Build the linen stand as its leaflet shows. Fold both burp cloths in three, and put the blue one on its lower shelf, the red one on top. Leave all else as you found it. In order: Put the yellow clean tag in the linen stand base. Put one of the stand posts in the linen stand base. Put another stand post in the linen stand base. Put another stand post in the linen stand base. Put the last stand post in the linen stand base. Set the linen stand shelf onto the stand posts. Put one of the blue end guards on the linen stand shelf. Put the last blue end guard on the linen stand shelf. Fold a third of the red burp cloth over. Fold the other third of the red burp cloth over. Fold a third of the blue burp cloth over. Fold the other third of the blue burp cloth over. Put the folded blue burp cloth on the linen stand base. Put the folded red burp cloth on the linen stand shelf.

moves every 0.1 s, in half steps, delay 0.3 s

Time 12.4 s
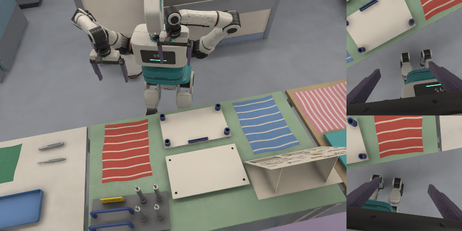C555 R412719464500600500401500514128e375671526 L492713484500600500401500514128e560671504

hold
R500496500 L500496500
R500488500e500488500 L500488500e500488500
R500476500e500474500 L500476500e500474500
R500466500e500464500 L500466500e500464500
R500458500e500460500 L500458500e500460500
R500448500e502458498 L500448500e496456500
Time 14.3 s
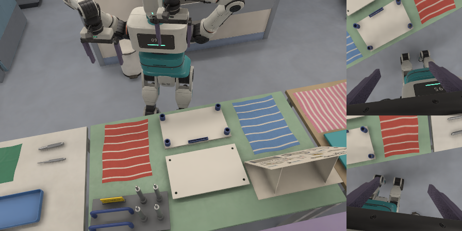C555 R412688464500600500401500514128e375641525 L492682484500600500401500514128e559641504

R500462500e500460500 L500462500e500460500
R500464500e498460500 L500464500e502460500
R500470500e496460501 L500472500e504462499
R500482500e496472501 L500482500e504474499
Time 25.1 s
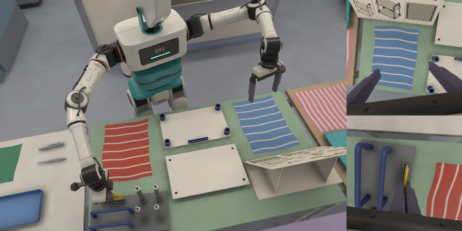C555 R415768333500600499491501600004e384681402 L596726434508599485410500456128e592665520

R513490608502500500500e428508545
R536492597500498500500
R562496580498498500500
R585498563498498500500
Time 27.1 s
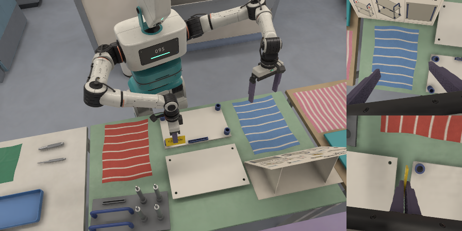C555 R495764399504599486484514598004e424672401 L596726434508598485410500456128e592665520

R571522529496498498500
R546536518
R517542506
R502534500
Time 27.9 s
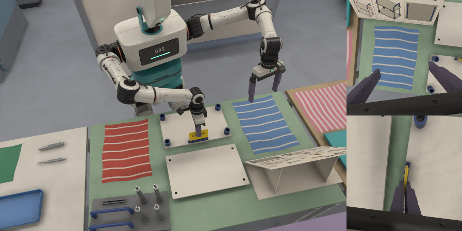C555 R519773409507598482482519597004e446680407 L596726434508598485410500456128e592665520

R500502500
R500508500498500502500
R498510500
R498508500
R496506501502500500500
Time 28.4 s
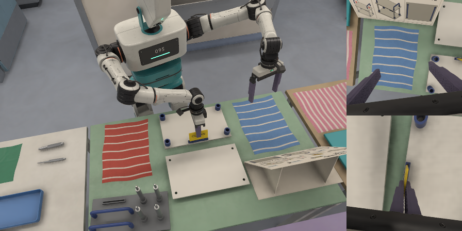C555 R519773409507598482482519597004e446680408 L596726434508598485410500456128e592665520

R494504503
R494506503504500500500
R496504503506500503500
R496504503507500505500
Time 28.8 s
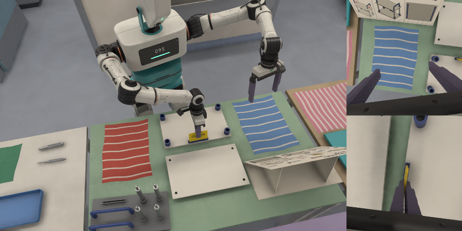C555 R518774410506598482482519596004e446681407 L596726435508598485410500456128e592665520

R498504502507500505500
R498504500509500505500
R498504500510500503500
R500506500510500503500
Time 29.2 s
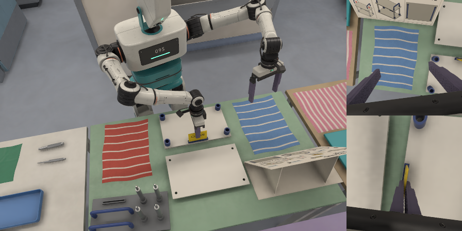C555 R518775410505599485482515597004e446682407 L596726434508598485410500456128e592665520

R500506500509500505500
R500506498510500503500
R500506498508500501500
R502506496506500501500
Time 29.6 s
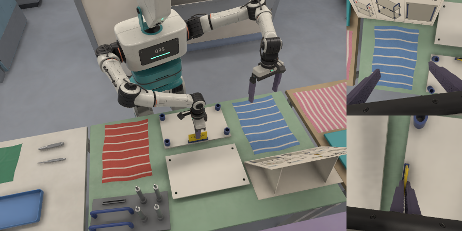C555 R518776409502600492482508598004e446685407 L596726434508598485410500456128e592665520

R502506496506500503500
R502504498
R500504498502500500500
hold
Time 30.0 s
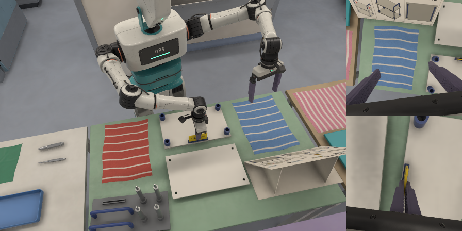C555 R518777408500600498482502598004e447687407 L596726434508598485410500456128e592665520

hold
R500500500
hold
hold
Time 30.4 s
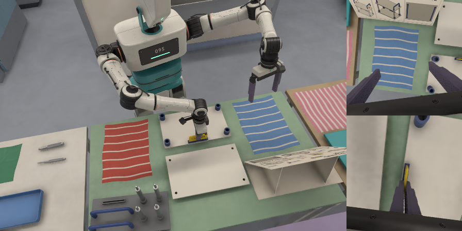C555 R519777408500600500482500598004e447688407 L596726435508598485410500456128e592665520

hold
hold
R500500500500500500520
hold
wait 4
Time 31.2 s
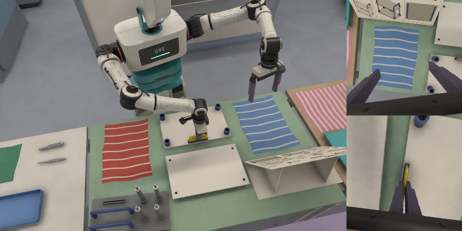C555 R519777408500600500481500598024e447688407 L596726434508598485410500456128e592665520

R500488498
R500464498
R498436498498498500526
R495412495498496502500
R488400486498490504500
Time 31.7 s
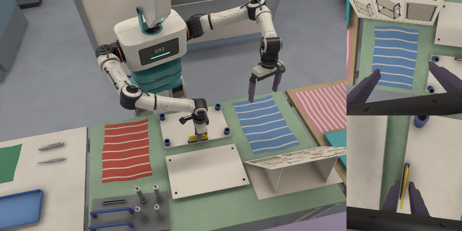C555 R519775408500600500482500598024e446686407 L596726434508598485410500456128e592665520

R473404470493478505500
R463412459489470507500
R459418455489468509500
R459422455489466509500
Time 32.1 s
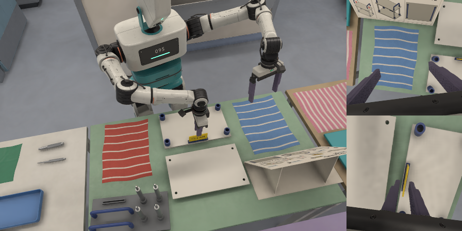C555 R517755406499600497475502597034e442674407 L596726435508598485410500456128e592665520

R460430453489466509500
R460440453487468508500
R459452455487468508500
R459464455489466509500
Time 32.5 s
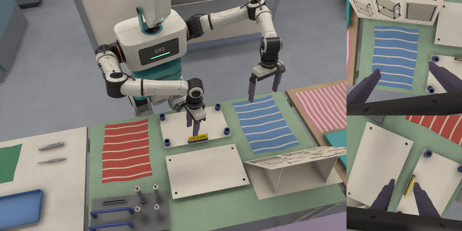C555 R508737396496599488451509587050e435665406 L596726434508598485410500456128e592665520

R460474453489466509500
R460484453487466508500
R462490453487468508500
R462496453489468509500e458492497
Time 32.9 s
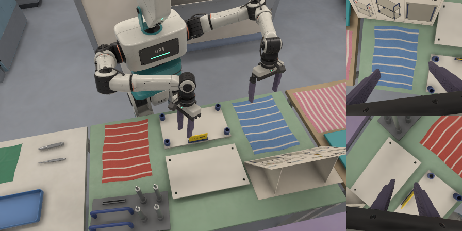C555 R499727385495597477430513570050e426661405 L596726435508598485410500456128e592665520

R462500453489466507500
R463502455487466506500
R463502455487468508500
R461502455487468508500
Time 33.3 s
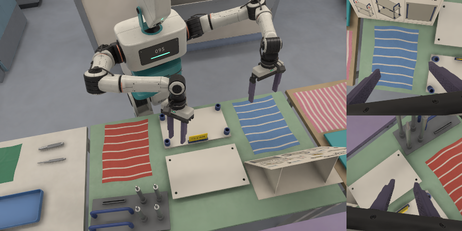C555 R490726375497594467414514548050e416660404 L596726434508598485410500456128e592665520

R461504455489466507500
R461504455489466507500
R463504455487468508500
R465502455487468508500
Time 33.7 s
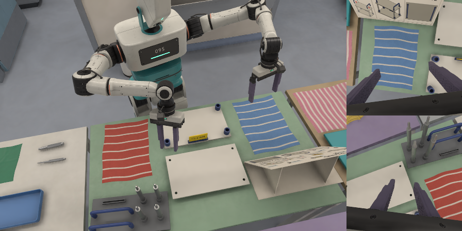C555 R482726364501590457403512523050e405661403 L596726434508598485410500456128e592665520

R465502455489466507500
R463506455489466507500
R464510453487468506500
R470526448489470507500
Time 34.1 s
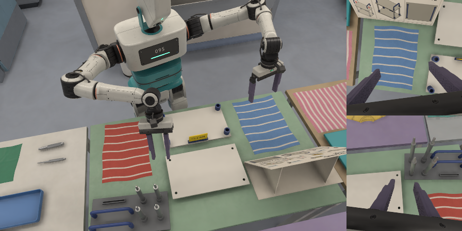C555 R474727354509586450400508496050e393664404 L596726434508598485410500456128e592665520

R483554445491476505500
R494572449494486503500e501528492
R503568462
R507548477
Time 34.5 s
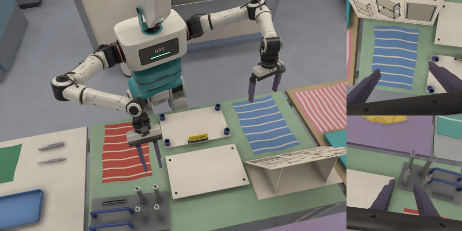C555 R467731343517583447404502472050e385670404 L596726435508598484410500456128e592665520

R505522491500500500500
hold
hold
hold
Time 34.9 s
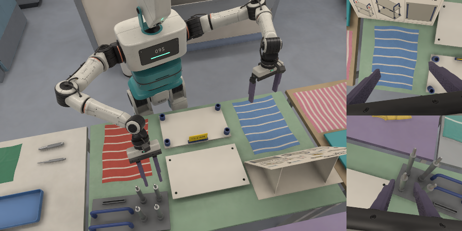C555 R467744336518582446405500468050e388674402 L596726434508598485410500456128e592665520

hold
R503516490500500500484
R507532479
R509544473
R512546469
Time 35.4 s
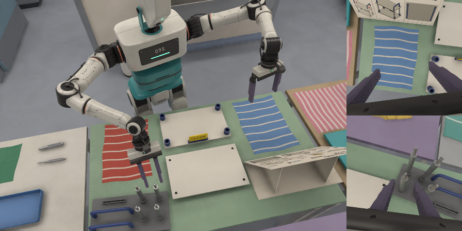C555 R468744335518582446405500468050e388675402 L596726434508598485410500456128e592665520

R512542471
R509534477
R503520488
hold
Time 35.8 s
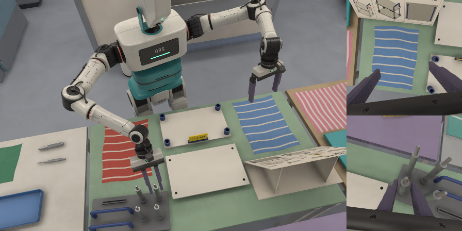C555 R470754329518582446405500468034e394680400 L596726434508598485410500456128e592665520

hold
R500500500498500500466
hold
R500500500
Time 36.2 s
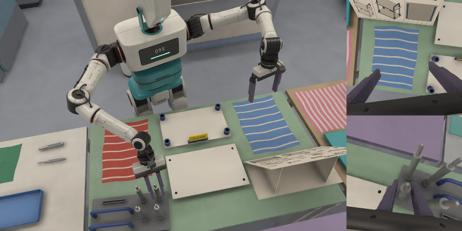C555 R471757327518582446405500468034e396681399 L596726434508598485410500456128e592665520

hold
hold
hold
hold
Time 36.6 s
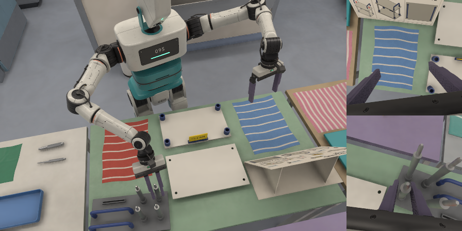C555 R471757327518582445405500468020e395681399 L596726434508598485410500456128e592665520

hold
R500472500
R500446504
R497430524
R492432547
R497450574502498500500
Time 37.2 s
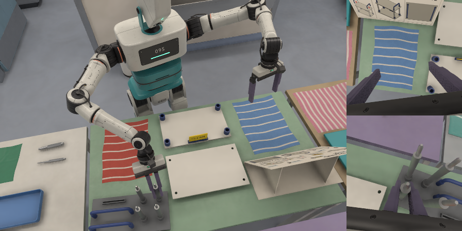C555 R471753327518582445405500468019e394679400 L596726434508599485410500456128e592665520

R507474592502496500500
R537488589500490500500e497480506
R567494579500484500500e527480497
R584498571502480500500
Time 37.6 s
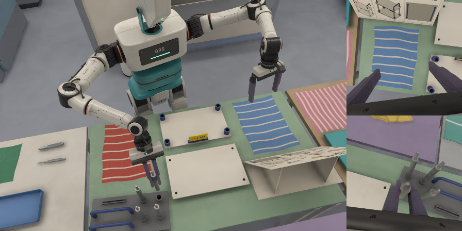C555 R470741340519582446406500467019e387673403 L596726434508598485410500456128e592665520

R588498568502480500500
R587498565500480500500
R587496565500480500500
R589496566500480500500
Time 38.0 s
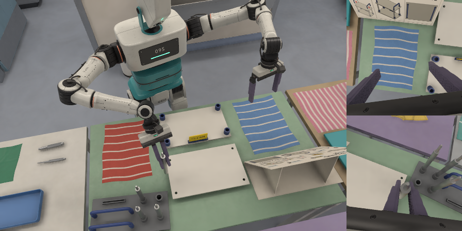C555 R485740357526582448410500455019e396670401 L596726434508599485410500456128e592665520

R589498566500478498500
R587498565500478498500e564494502
R587496565500480500500e570492507
R587496565500480500500e571496509
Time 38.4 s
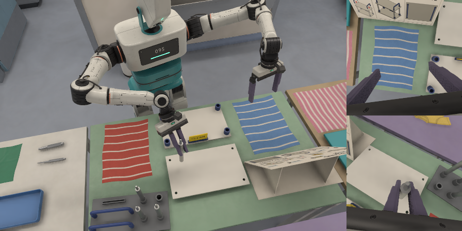C555 R504739372533582453418499442019e410669400 L596726434508598485410500456128e592665520

R586498567500480500500e567502510
R587496565500480498500e569502515
R587496565500480498500
R587498565500480500500
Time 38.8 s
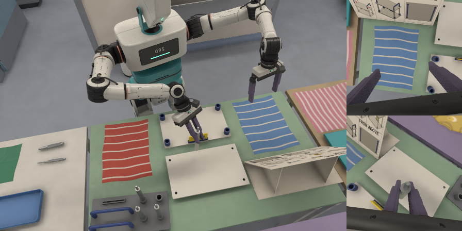C555 R523739386539582459428499430019e426668402 L596726434508598485410500456128e592665520

R587498565500480500500
R586496567500478498500
R583498565500480498500
R575508558500482498500
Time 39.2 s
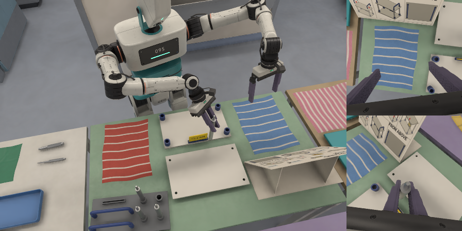C555 R543739401545582465440499420019e442670408 L596726434508598485410500456128e592665520

R562522550500484498500
R537536529
R511544507
R500528498
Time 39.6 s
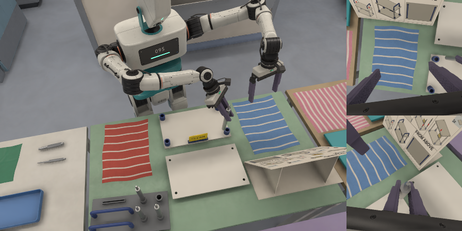C555 R560740415550582473452500412019e456674415 L596726435508598485410500456128e592665520

R498510500500498500500
hold
hold
hold
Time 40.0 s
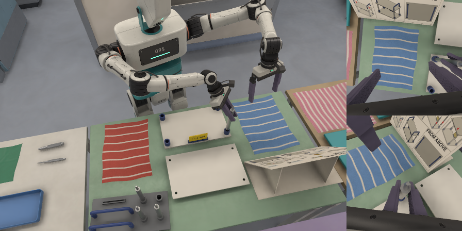C555 R563747417551582474454500411019e457677416 L596726434508598485410500456128e592665520

R500504500
R500508500
R500510500
R500510500
R500510500
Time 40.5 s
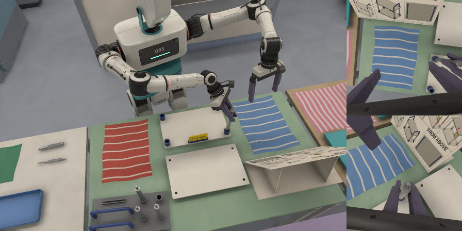C555 R563748417551582474455500411019e457678415 L596726434508598485410500456128e592665520

R500510500
R500510502
R500510502
R500510500
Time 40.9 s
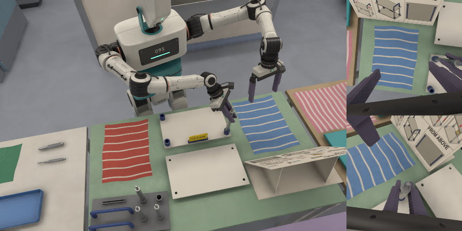C555 R563750417551582474455500411019e458679415 L596726434508598485410500456128e592665520

R498510500
R498508500
R500508500
R500510500
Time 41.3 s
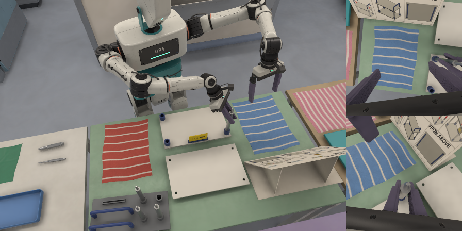C555 R563752417551582474455500411019e458680415 L596726434508598485410500456128e592665520

R500510500
R500510500
R500510500
R500508500
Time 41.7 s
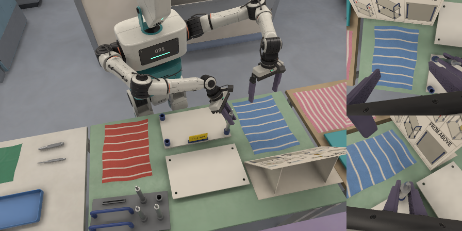C555 R563755417551582474455500411019e458681415 L596726434508598485410500456128e592665520

hold
hold
R498502500498500500521
hold
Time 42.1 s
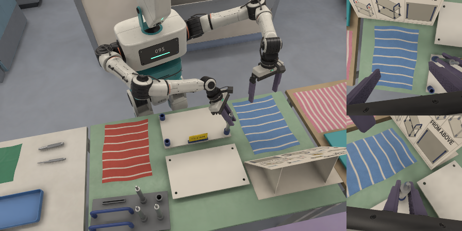C555 R563756417551582474455500411019e458682416 L596726434508598485410500456128e592665520

R500502500500500500500
hold
hold
hold
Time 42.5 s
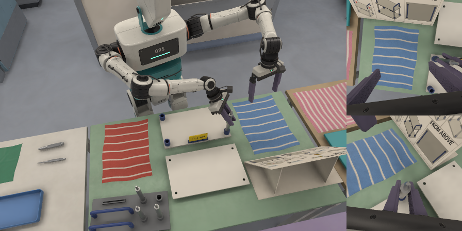C555 R563756417552581473455500411025e458682415 L596726435508598485410500456128e592665520

R496484503
R485460506
R476432511
R472410515
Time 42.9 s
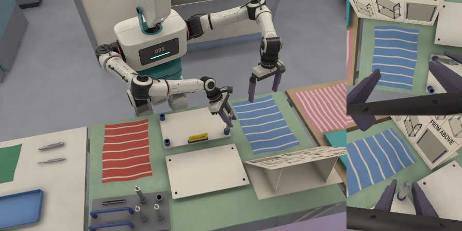C555 R563756418551582474455500411040e458681415 L596726434508598485410500456128e592665520

R471400508500502500510
R470398496500504500500
R457418476500508500500
R431454455498514500500
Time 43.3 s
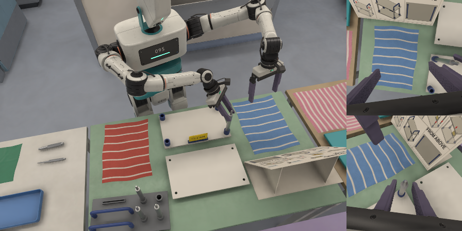C555 R557740420552581473454500411040e452670413 L596726434508598485410500456128e592665520

R411480440496518498500
R405488436496518498500
R406492434496518498500
R407496436496520498500
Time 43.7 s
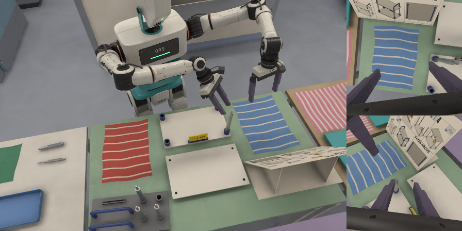C555 R545725413550580468447499415050e438662409 L596726435508598485410500456128e592665520

R405498436496520498500e417494488
R405502436496518498500e414494493
R405504436496518498500
R405506436496520500500
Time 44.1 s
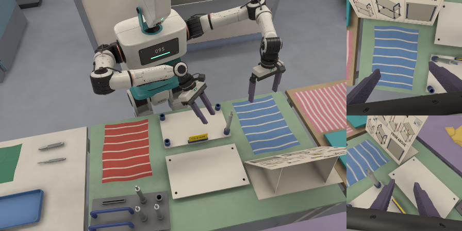C555 R524723399548578459436499423050e419661404 L596726434508598485410500456128e592665520

R405510436496520500500
R407510436496520498500
R405510436496520498500
R405508438496518498500
